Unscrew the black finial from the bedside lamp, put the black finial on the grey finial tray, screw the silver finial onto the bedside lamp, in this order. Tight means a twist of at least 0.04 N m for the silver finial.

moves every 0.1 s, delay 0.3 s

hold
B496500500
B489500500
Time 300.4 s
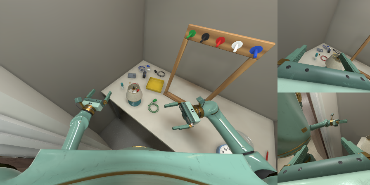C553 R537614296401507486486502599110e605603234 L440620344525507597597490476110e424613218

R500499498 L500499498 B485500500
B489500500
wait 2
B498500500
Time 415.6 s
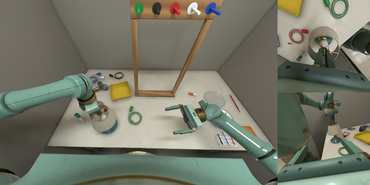C553 R537613291401507486486502599110e618591234 L446618306499600500549500413011e380565277

hold
hold
L500500500500500500500
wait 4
L500500500500500500510
L500500500500500500509
hold
hold
L500500500500487500500
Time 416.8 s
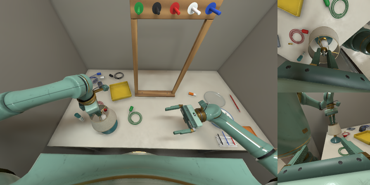C553 R537613291401507486486502599110e618591234 L446618305499600500549500413021e380565276

L501500500500465500500
L501500500500450500500
L500500500500445500500
L500500500500444500500
L499499500500444501500
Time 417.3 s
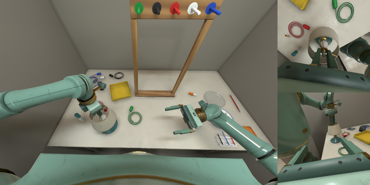C553 R537613291401507486486502599110e618591234 L446618305500600500575500434020e380565277

L500499500500444501500
L500499499500445501500
L500500499500445501500
L500499500500444500500
L500499500500444500500
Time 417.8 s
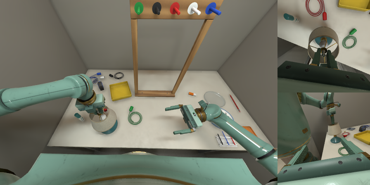C553 R537613291401507486486502599110e618591234 L446618306500600500595500530020e379562278

L500499500500444500500
L500500499500444501500
L500500499500445501500
L500499500500445500500
L500499500500444500500
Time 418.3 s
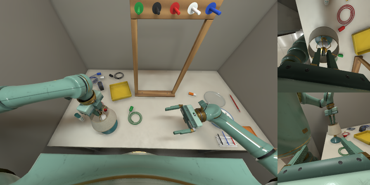C553 R537613291401507486486502599110e618591234 L446618306500600500522500597020e379559279

L499499500499444500500
L500500500499444500500
L500500500500445500500
L500499499500445501500
L500499499500444501500
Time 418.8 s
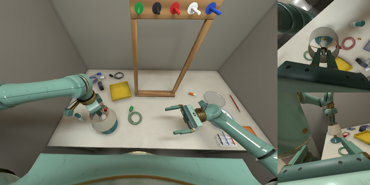C553 R537613291401507486486502599110e618591234 L446618306500600500428500569020e379556280

L500499500500444500500
L500500500500457500500
L500500500500479500500
L500499500500494500500
hold
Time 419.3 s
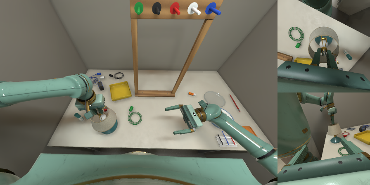C553 R537613291401507486486502599110e618591234 L446618306500600500403500476020e379554280

L500500499500500500494
hold
L500500500500501500494
hold
L500499500500500500496
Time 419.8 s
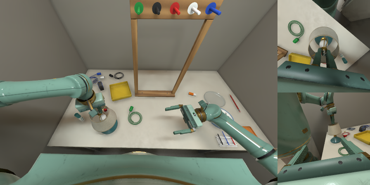C553 R537613291401507486486502599110e618591234 L446618305500600500406500465014e379553280

hold
L500500500500512500500
L500500500500534500500
L500500500500550499500
L500501500500555499500
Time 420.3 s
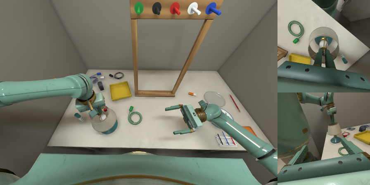C553 R537613291401507486486502599110e618591234 L446618305500600500406500467011e379553281

L500501500500556499500e500508497
L500501500500556500500
L500501500501556500500
L500501500501555499500
L500501500500555499500
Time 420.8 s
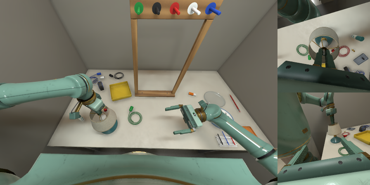C553 R537613291401507486486502599110e618591234 L446618306500600500417500556011e379556280

L500501500500556500500
L500501500500556500500
L500501500500556500500
L500501500500555499500
L500501500500555499500
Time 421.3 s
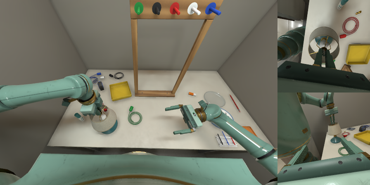C553 R537613291401507486486502599110e618591234 L446618306500600500506500600011e379558279

L500501500500556499500
L500501501500556500500
L500501501501555499500
L500501501501556499500
L500501500500556499500
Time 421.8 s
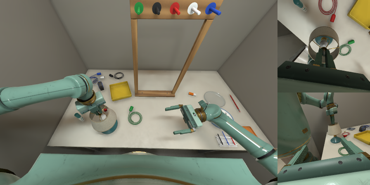C553 R537613291401507486486502599110e618591234 L446618305500600500589500546011e379560278

L500501500500556500500
L500501501500555499500e502509497
L500501501500555499500
L500501500501543499500
L501501500501522500500
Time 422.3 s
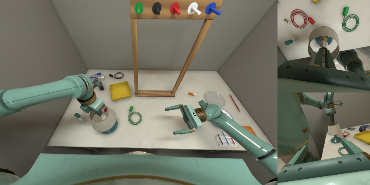C553 R537613291401507486486502599110e618591234 L446618305499600500585500447011e379563278

L501501501500506500500
hold
L500501500
L500500500500500500500
hold
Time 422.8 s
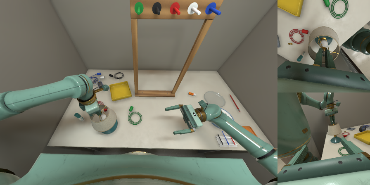C553 R537613291401507486486502599110e618591234 L446618306499600500549500413011e380565277

hold
hold
L500500500500500500500
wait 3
L500500500500500500510
L500500500500500500509
hold
hold
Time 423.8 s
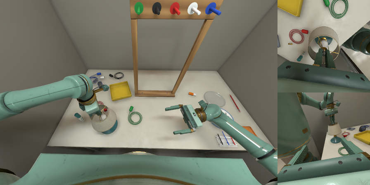C553 R537613291401507486486502599110e618591234 L446618305499600500549500413013e380565277

L500499499500494500500
L500500500500474500500
L500500500500455500500
L500500500500446500500
L500500500500444500500
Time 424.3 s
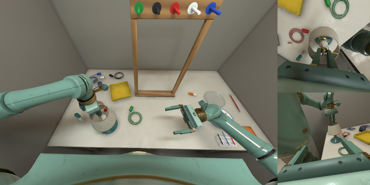C553 R537613291401507486486502599110e618591234 L446618305500600500556500417020e380565277

L500500500500444501500
L500499500500444501500
L500499500500444501500
L500499500500444500500
L500499500500444500500
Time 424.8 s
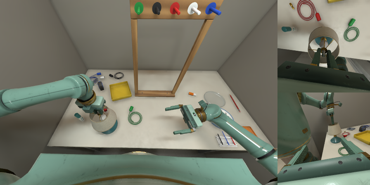C553 R537613291401507486486502599110e618591234 L446618305500600500600500502020e379562277

L500499499500445501500
L500500499500445501500
L500500499500444500500
L500499500500444500500
L500499500500444500500
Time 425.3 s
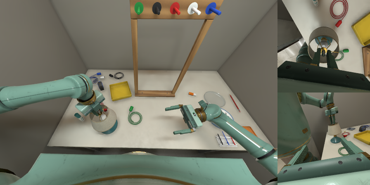C553 R537613291401507486486502599110e618591234 L446618306500600500550500587020e379559279

L500499500499445500500
L500499500499445501500
L500500500500444501500
L500500499500444500500
L500499499500444500500
